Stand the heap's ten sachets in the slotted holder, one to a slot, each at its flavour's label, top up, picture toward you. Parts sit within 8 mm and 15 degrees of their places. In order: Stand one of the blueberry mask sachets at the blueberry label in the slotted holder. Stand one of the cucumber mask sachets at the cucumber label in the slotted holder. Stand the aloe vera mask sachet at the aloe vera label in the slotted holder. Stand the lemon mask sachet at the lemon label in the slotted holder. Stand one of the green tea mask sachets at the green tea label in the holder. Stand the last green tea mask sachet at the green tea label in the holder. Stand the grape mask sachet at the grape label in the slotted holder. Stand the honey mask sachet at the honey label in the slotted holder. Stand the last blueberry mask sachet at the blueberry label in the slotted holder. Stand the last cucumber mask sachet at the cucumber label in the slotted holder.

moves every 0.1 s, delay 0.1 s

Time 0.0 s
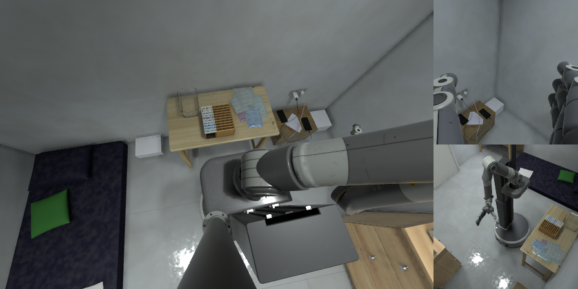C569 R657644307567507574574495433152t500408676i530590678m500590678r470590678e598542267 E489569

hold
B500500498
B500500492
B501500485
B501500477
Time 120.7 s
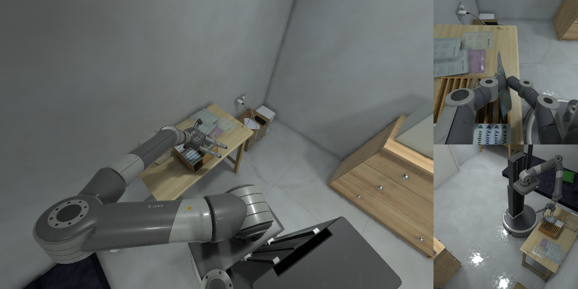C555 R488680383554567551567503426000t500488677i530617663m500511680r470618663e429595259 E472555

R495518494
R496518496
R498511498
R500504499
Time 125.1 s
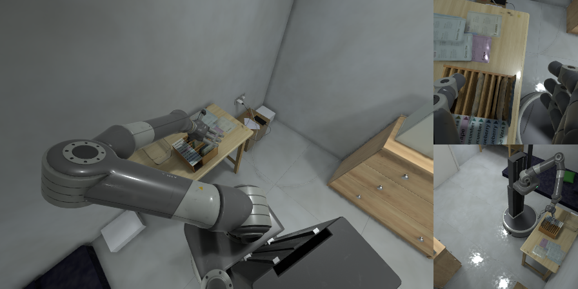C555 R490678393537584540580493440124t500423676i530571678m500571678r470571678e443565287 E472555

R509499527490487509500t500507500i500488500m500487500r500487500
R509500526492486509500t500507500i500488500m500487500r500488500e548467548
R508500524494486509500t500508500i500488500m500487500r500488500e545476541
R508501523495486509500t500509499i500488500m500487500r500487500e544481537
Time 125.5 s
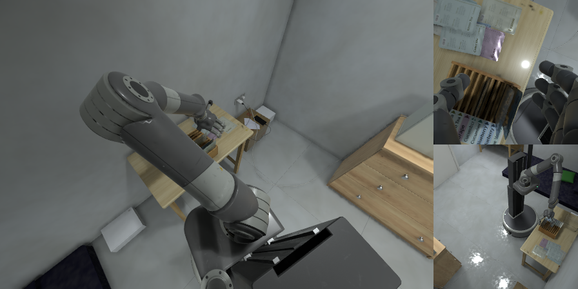C555 R493679405519592534591497459102t500430676i530557678m500556678r470556678e462551308 E472555

R508503521497486508500t500510500i500488500m500488500r500488500
R507504520498486507500t500511500i500488500m500488500r500488500
R507504518500487507500t500511500i500488500m500488500r500488500
R506504516501487506500t500511500i500488500m500488500r500488500
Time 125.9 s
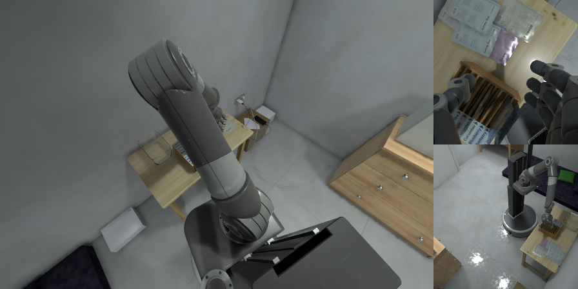C555 R496680414502594534598505479077t500441676i530543678m500542678r470542678e481545322 E472555

R505505515501487506500t500511500i500488500m500488500r500488500
R505506515501488505500t500512500i500488500m500488500r500488500
R505506514502488505500t500512500i500489500m500495500r500495500
R505507513503488505500t500512500i500495500m500495500r500495500
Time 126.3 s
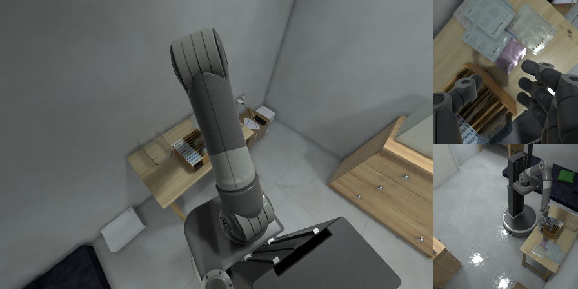C555 R498682421489593535599512498052t500454676i530530678m500529678r470529678e497545331 E472555

R505507513503488505500t500512500i500496500m500497500r500496500
R505508513503488505500t500512500
R504509513504488504500i500499500m500501500r500500501e540508516
R505510513505488504500t500501499i500498500m500498500r500499500e541510516
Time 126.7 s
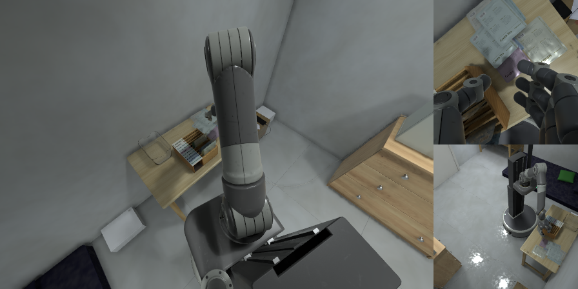C555 R500685427477590536597517517037t500466676i530526678m500526678r470526678e512547339 E472555

R505509513505488505500t500503500i500499500m500499500
R504511514505488505500m500499500
R505512515507488504500t500503500m500501500
R506513516508487504500m500500501
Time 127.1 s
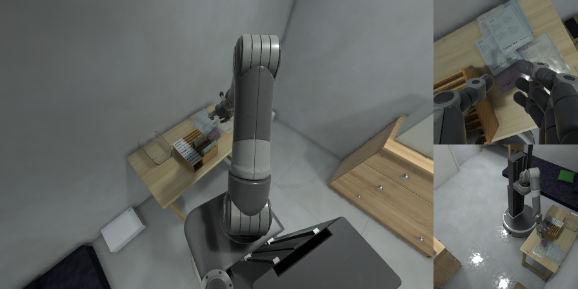C555 R502689434465585539591520537034t500469676i530525678m500526678r470526678e528553345 E472555

R506514517508487504500m500499500
R506515518509487504500t500501500m500499500
R506516520511486504500
R507517521512486503500t500502500
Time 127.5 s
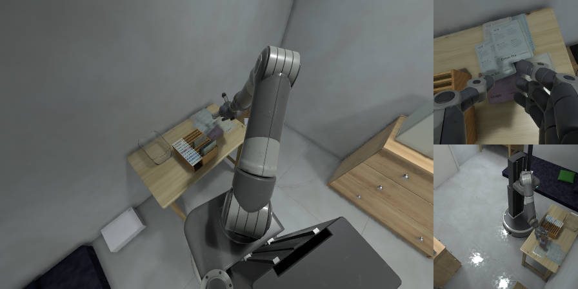C555 R504695443453577542580517557032t500470676i530525678m500525678r470526678e544564352 E472555

R507519522513487503500
R506520524513488502500
R507519524514489502500t500502500
R506519523514489501500
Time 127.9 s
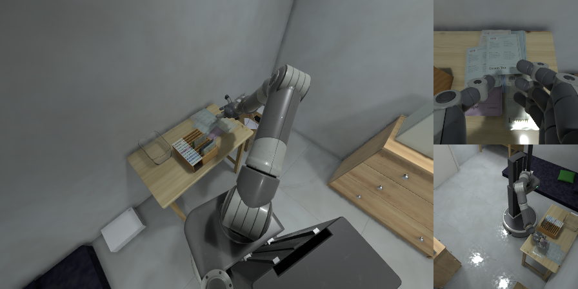C555 R508702454442567547567506574031t500471676i530525678m500525678r470526678e558581357 E472555

R504514514509494501500t500501500
R500507504503498501500
hold
hold
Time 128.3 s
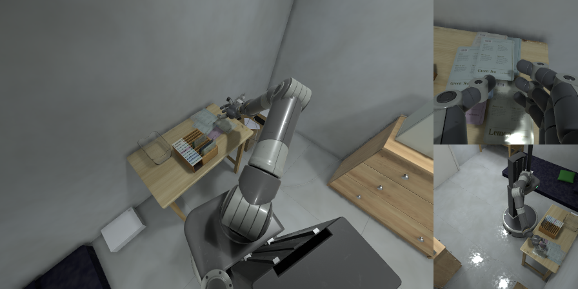C555 R509705458439563548562500578030t500472676i530525678m500525678r470526678e562589358 E472555

hold
hold
hold
R498500500
hold
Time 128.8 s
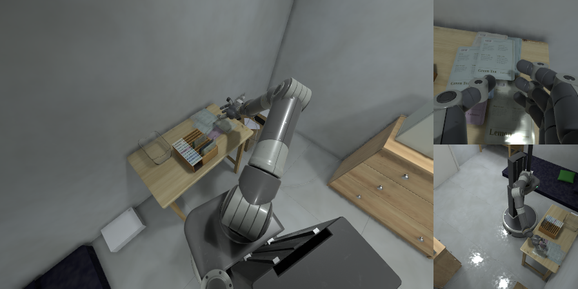C555 R508705458439563548562500578030t500472676i530525678m500525678r470526678e562589358 E472555

hold
hold
R499513511
R499525522501500500500
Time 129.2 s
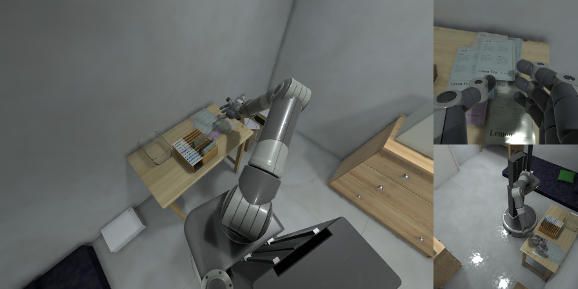C555 R508707461439563548562500578030t500472676i530525678m500525678r470525678e561592360 E472555

R497531524
R498527520
R499522514
R499519508
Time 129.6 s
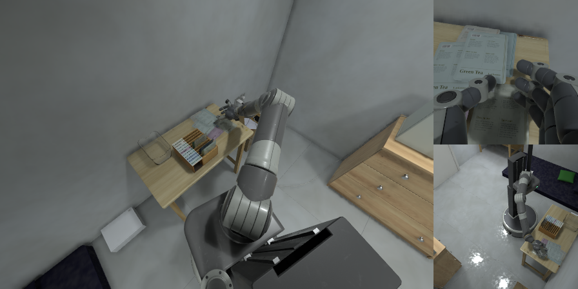C555 R507719469439563548562500579030t500472676i530525678m500525678r470525678e555606365 E472555

R500514503
R500509501500501500500
hold
R501502501
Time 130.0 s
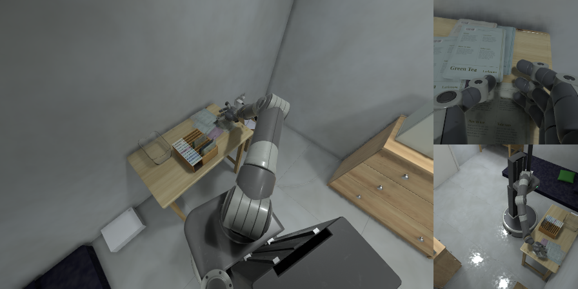C555 R507723470439563549563500578030t500472676i530525678m500525678r470525678e555611366 E472555

R504501504
R507501507r500501500
R514501509
R521500508r500502501
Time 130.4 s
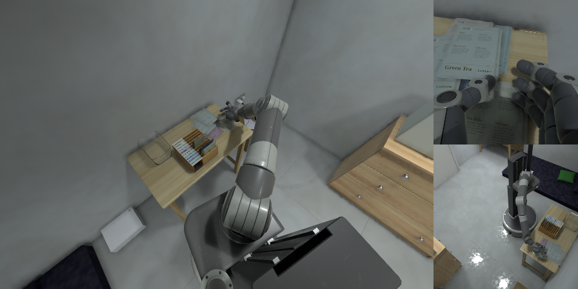C555 R511723473439563549563500578030t500472676i530525678m500525678r470524677e554613366 E472555

R528500500
R532500491
R532501482r500502501
R529500476500500499500
